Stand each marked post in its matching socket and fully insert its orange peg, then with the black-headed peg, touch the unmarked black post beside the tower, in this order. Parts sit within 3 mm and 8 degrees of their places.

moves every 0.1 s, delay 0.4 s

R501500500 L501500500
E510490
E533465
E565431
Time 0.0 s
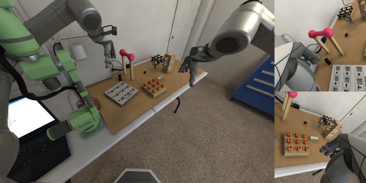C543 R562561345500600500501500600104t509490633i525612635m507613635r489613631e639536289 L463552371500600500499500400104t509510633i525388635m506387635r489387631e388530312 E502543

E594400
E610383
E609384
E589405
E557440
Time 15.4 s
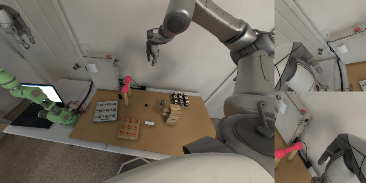C548 R519559359500600500468500595018t515527634i516574636m506547580r489543571e610534331 L393530341500600500532500405017t515473634i516426635m507453580r489457571e358520253 E482548

hold
hold
hold
hold
hold
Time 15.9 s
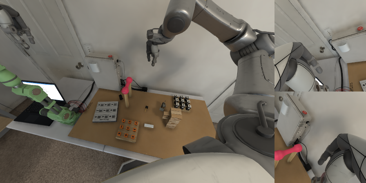C548 R519559358500600500468500595018t515527634i516574636m506547580r489543571e610534331 L393530341500600500532500405017t515473634i516426635m507453580r489457571e358520253 E482548

hold
hold
hold
R500500499 L500500498
R500504499e498506501 L500504499e501506503
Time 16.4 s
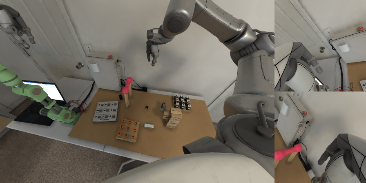C548 R519559359500600500468500595018t515527634i516574636m506547580r489543571e610534331 L393530342500600500532500405017t515473634i516426635m507453580r489457571e358520253 E482548

R500511499e498513501 L501511499e501513503
R501518499e499520501 L501518499e501520503
R501523499e499524501 L500523499e500523502
R500525498e500524501 L500525499e500524501
R500524498e499524501 L500524498e500523501
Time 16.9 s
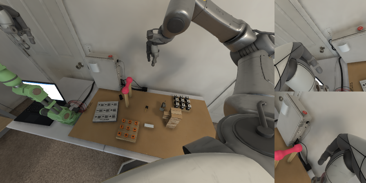C548 R519559359500600500468500595018t515527634i516574636m506547580r489543571e610534332 L393530342500600500532500405017t515473634i516426635m507453580r489457571e358520253 E482548

R500521499e499523501 L501521498e501522502
R500520499e498523501 L501520498e501523503
R501520499e498523501 L501520499e501523503
R501520499e499523501 L500521499e501523503
R500520499e499522501 L500520499e501522502
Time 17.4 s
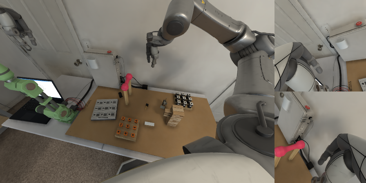C548 R519561359500600500468500595018t515527634i516574636m506547580r489543571e611534331 L393532342500600500532500405017t515473634i516426635m507453580r489457571e358521253 E482548

R500519498e498523502 L500519498e501522503
R500514498e498520502 L500514498e502519503
R501507499e498512501 L501507498e502512503
R501502499
L501499499
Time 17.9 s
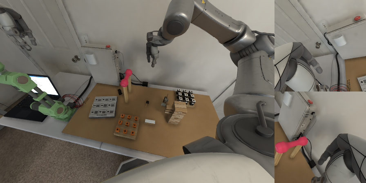C548 R519561359500600500468500595018t515527634i516574636m506547580r489543571e611534331 L393532342500600500532500405017t515473634i516426635m507453580r489457571e358521253 E482548

hold
hold
hold
R499500498499500501500
R497502493495502505500
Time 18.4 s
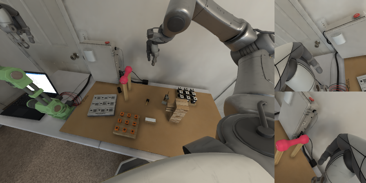C548 R519559359500600500468500595018t515527634i516574636m506547580r489543571e610533332 L393530342500600500532500405017t515473634i516426635m507453580r489457571e359520254 E482548

R493506487489505510500e506503497
R489508480482508516500e509503494
R484506473475512522500e513503491
R481502470467518528500e515505488
R479493471459525531500e518506486
R480482477452532533500e519507484
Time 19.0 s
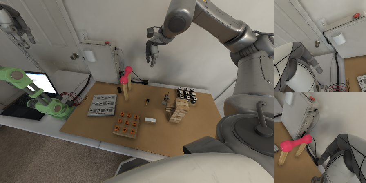C548 R517560356493599492471506595018t515527634i517574636m506547580r489543571e611534331 L393530342500600500532500405017t515473634i516426635m507453580r489457571e359520254 E482548

R482471489446537533500e519506483
R487465505442541532500e518504482
R495463524440543530500e518502481
R504466539440543527500e517502482
R513473550442541525500e515500483
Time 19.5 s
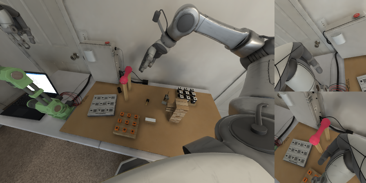C548 R505557340439563452492555583018t515527634i517574636m506547580r489543571e619536325 L393530342500600500532500405017t515473634i516426635m507453580r489457571e358520254 E482548

R521483553447538522500
R525492550455533519500
R524498543464527516500 L500499498
R520500531474520511500
R513501518485512507500e504498495
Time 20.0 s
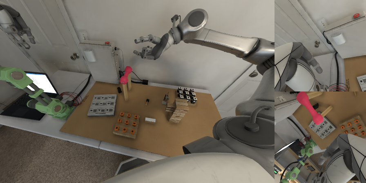C548 R501537356401483496484599497018t515527634i517574636m506547580r489543571e628535315 L393530342500600500532500405017t515473634i516426635m507453580r489457571e358520254 E482548

R505500506494505503500e501499499
R501499500499502501500e498501502
hold
hold
R500499499500500500500
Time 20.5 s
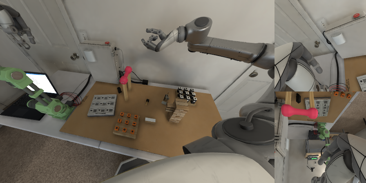C548 R512535378416476549452577457018t515527634i517574636m506547580r489543571e632535310 L393530342500600500532500405017t515473634i516426635m507453580r489457571e358520254 E482548

R503500502497502501500
R509501511490508504500
R520505524480515509500
R534511537469523514500
R549520547459531519500
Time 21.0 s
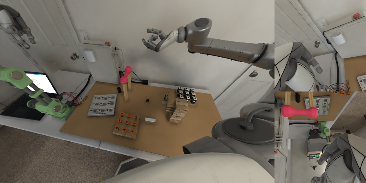C548 R512535379418476551451576457018t515527634i517574636m506547580r489543571e633535309 L393530342500600500532500405017t515473634i516426635m507453580r489457571e358520254 E482548

R564530553452539524500
R580543552447546529500
R594556544444552533500
R605566531444556536500
R610572514448560536500
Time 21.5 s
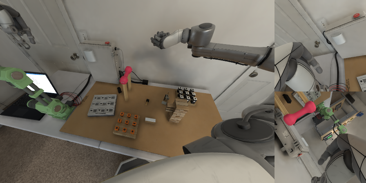C548 R530543399449498586419535452018t515527634i517574636m506547580r489543571e635535306 L393530342500600500532500405017t515473634i516426635m507453580r489457571e358520254 E482548

R608572496453562535500
R601568480458562532500
R590560468465560527500
R575549463472553521500
R559537463479545516500
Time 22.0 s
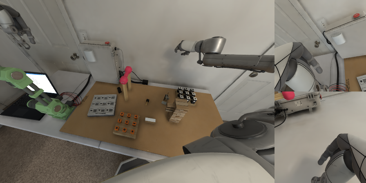C548 R584579416509575565417469547018t515527634i517574636m506547580r489543571e640531297 L393530342500600500532500405017t515473634i516426635m507453580r489457571e358520254 E482548

R542525469485534511500
R525515478490522506500
R511506489495510501500
hold
R499499499500501499500
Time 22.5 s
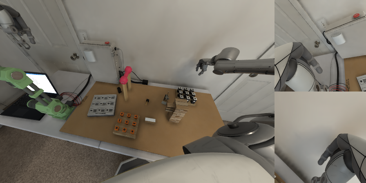C548 R625607399502600507504493600018t515527634i517574636m506547580r489543571e642525290 L393530342500600500532500405017t515473634i516426635m507453580r489457571e358520254 E482548

hold
hold
R499498498 L503499499501501499500
L516499502502503494500
L537497505504507486500e503505509
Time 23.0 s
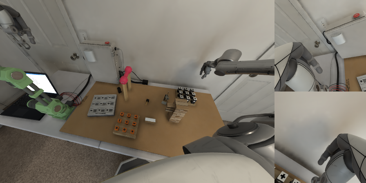C548 R630610395500600500519500598018t515527634i517574636m506547580r489543571e642525289 L393530342500600500532500405017t515473634i516426635m507453580r489457571e358520254 E482548

L561493506505511477500e505504512
L581486503505513468500e506506515
L595475495504514459500e507510518
L601461486500514451500e508511519
L595447478494513445500e509513520
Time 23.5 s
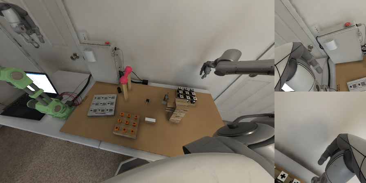C548 R629610395500600500519500598018t515527634i517574636m506547580r489543571e642525289 L404529344513599503526500403017t515473634i516426635m507453580r489457571e359521256 E482548

L582435474488511442500e510515521
L562429475483509443500e510516520
L541430481479508447500e510517519
L524438488478507454500e510516518
L511450495479505462500e509514515
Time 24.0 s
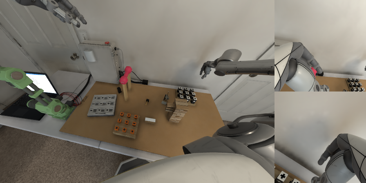C548 R629610395500600500519500598018t515527634i517574636m506547580r489543571e642525289 L456509339581559493498490401017t515473634i516425635m507453580r489457571e362524264 E482548

L504464499483504472500e507513512
L500479500489502483500
L499491499495501492500
hold
L499499498
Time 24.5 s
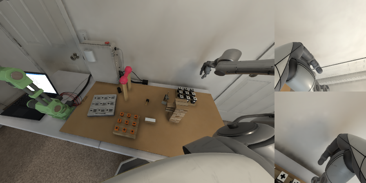C548 R629610395500600500519500598018t515527634i517574636m506547580r489543571e642524289 L474474332595478476470468410017t515473634i516425635m507453580r489457571e367529273 E482548

hold
hold
hold
hold
L498499497
hold
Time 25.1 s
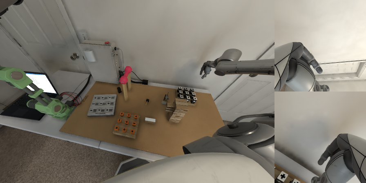C548 R629610395500600500519500598018t515527634i517574636m506547580r489543571e642524289 L474470333591467477465465413017t515473634i516425635m507453580r489457571e368531275 E482548

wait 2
L499498499499500499500
L499492500496501494500
L498482503489502486500e505505507
L495472509479503476500e507508510
L491467519469505467500e511510514
L485469532460507460500e514514517
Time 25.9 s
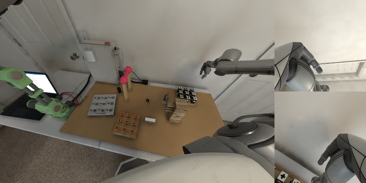C548 R629610395500600500519500598018t515527634i517574636m506547580r489543571e642524289 L474470333591466477465465413017t515473634i516425635m507453580r489457571e368531274 E482548

L480480547452507457500
L480499558446508456500
L485521563442508458500
L493540560442508463500e519519519
L502551550446507469500e518517516
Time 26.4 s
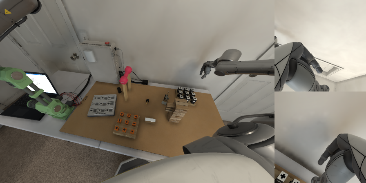C548 R629610395500600500519500598018t515527634i517574636m506547580r489543571e642524289 L469454342563423496440454435017t515473634i516426635m507453580r489457571e372535280 E482548

L509556537453506476500e516516513
L510547524464503483500
L508532513476502489500
L504516504488501495500
hold
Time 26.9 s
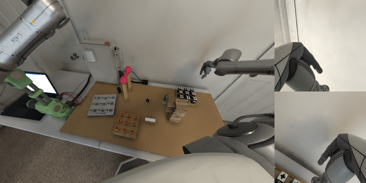C548 R629610395500600500519500598018t515527634i517574636m506547580r489543571e642524289 L461467376510431572405473487017t515473634i516425635m507453580r489457571e380544289 E482548

hold
hold
hold
L500502499498500499500
L503512502492501497500
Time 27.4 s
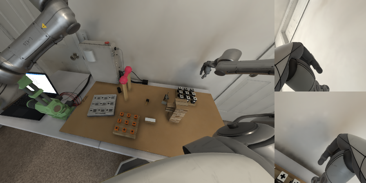C548 R629610395500600500519500598018t515527634i517574636m506547580r489543571e642524288 L464483384503461592401488498017t515473634i516425635m507453580r489457571e384547291 E482548

L509529505482502494500e507505505
L517548506470504491500e512510508
L527568501459505489500e516513510
L536584489450505490500e518512511
L543594472444506493500e519512511
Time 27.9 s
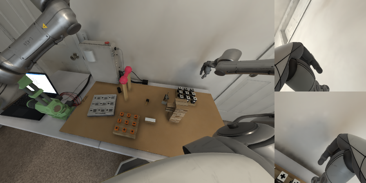C548 R629610395500600500519500598018t515527634i517574636m506547580r489543571e642524289 L465487386503469595400491500017t515473634i516425635m507453580r489457571e384547292 E482548

L545596451441507497500e521513511
L542589432441508503500e523513511
L534577419444510508500e522511510
L524561415450511512500e521510509
L513543421459511514500e520509508
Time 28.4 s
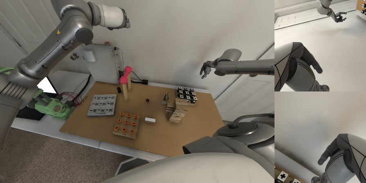C548 R629610395500600500519500598018t515527634i517574636m506547580r489543571e642524288 L484532380512548587401513507017t515473634i516425635m507453580r489457571e392554296 E482548

L505528434468510513500e518507507
L500516452478508511500e513504505
L498507473487505507500e509501504
L498501490
L499499498
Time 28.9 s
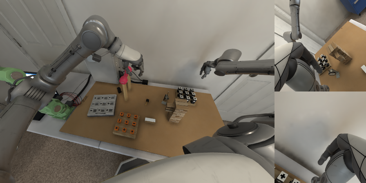C548 R629610395500600500519500598018t515527634i517574636m506547580r489543571e642524289 L498569337507598517401505515017t515473634i516425635m507453580r489457571e401562300 E482548

hold
hold
hold
hold
hold
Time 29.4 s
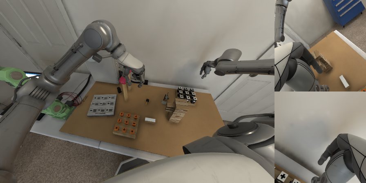C548 R629610395500600500519500598018t515527634i517574636m506547580r489543571e642524289 L497572327500600500402500520017t515473634i516425635m507453580r489457571e404563302 E482548

hold
R500500498 L499499499
R500502499
R500513499
R499527499
R500542499 L500499499
R500553499
R500556499e499543513
R500551498
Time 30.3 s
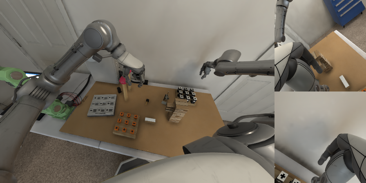C548 R629612395500600500519500598018t515527634i517574636m506547580r489543571e642526289 L497572327500600500402500520017t515473634i516425635m507453580r489457571e405563302 E482548

R499538498
R499527498
R499512498
R499503498
hold
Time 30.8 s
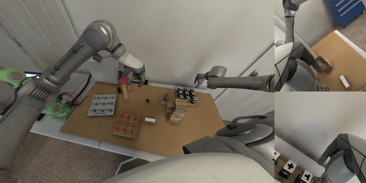C548 R629638395500600500519500598018t515527634i517574636m506547580r489543571e642544294 L497572327500600500402500520017t515473634i516425635m507453580r489457571e404563302 E482548

hold
hold
hold
hold
R499498499
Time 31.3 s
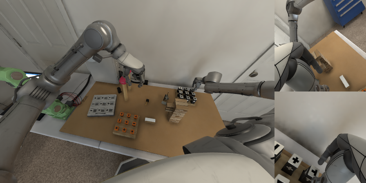C548 R629646395500600500519500598018t515527634i517574636m506547580r489543571e642550294 L497572327500600500402500520017t515473634i516425635m507453580r489457571e404563302 E482548

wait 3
R499504498500499500500
R499509498
R499511498
R500510499
R499507499
R499504499
hold
hold
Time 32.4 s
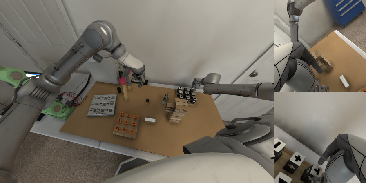C548 R629649395500600500518500598018t515527634i517574636m506547580r489543571e641553295 L497572327500600500402500520017t515473634i516425635m507453580r489457571e405563302 E482548

hold
R500499498t501503500i500496500
R499500498t501505500i500495500
R499500499i500495500
Rt501504500
Rt500503499i500495498
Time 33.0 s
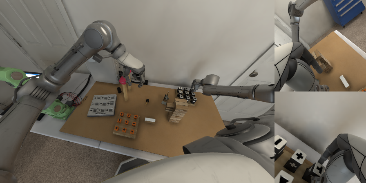C548 R629652395500600500518500598018t515527634i517574636m506547580r489543571e641556295 L497572327500600500402500520017t515473634i516425635m507453580r489457571e405563302 E482548

R499497498t501511497i502488496m500500498r500500497
R499487498t502517495i503482494m500500496
R500475499t501518495r500500497
R499460499500498500500t501518495i502483495m500500497r500500497
R497449499500497500500t502518495m500500497r500500497
